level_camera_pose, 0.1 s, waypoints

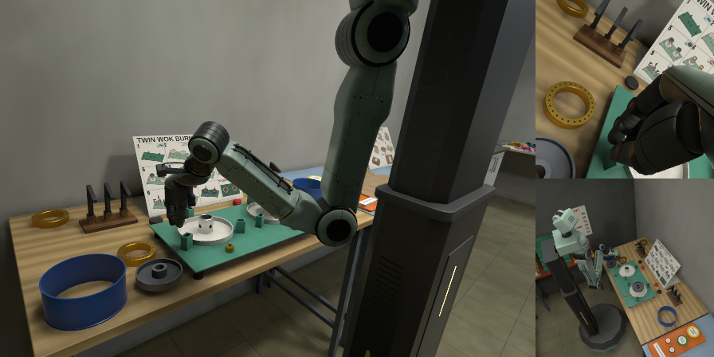R -197 362 720, 0 100 0, -57 0 82, 0, tips 20 49 149, 31 63 150, 8 63 150, -13 48 80. Base. Camera 503, 3 30 95, 99 -10 0
R451590430500600500443500582000t500500500i500500500m500500500r500500500 B500500500

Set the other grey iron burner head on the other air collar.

R449595424500600499443501582037t500474500i501525500m500524500
